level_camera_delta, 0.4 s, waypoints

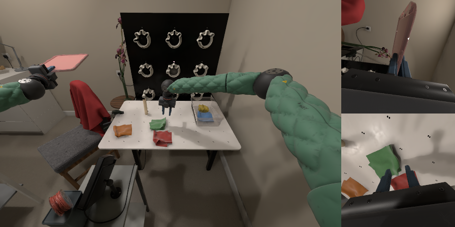R -27 531 717, -7 100 1, 98 7 -19, 36. L -635 207 678, -22 -11 97, 2 -99 -11, 6. Base. Head 2 36. Camera 644, 0 60 80, 100 0 0

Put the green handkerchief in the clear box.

R481519489501488504500 L500500500500500500499 B500500500 E500500
